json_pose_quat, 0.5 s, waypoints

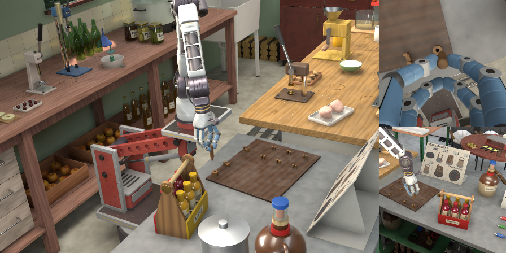R 560 -312 151, 12 -4 -99, -37 -93 -1, 8, tips 19 -12 146, 18 12 147, -18 5 145, -18 -5 146. Base. Camera 1475 -1804 1110, -50 75 -44, 85 52 -8
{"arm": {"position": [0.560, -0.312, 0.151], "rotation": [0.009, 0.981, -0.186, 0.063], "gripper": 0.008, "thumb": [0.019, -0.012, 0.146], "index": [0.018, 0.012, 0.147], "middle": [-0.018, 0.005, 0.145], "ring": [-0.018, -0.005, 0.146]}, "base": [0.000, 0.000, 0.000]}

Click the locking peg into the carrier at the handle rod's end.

{"arm": {"position": [0.566, -0.352, 0.208], "rotation": [0.021, 0.931, -0.359, 0.055], "gripper": 0.000, "thumb": [0.019, 0.012, 0.133], "index": [0.018, -0.023, 0.125], "middle": [-0.018, -0.025, 0.124], "ring": [-0.018, 0.026, 0.124]}}
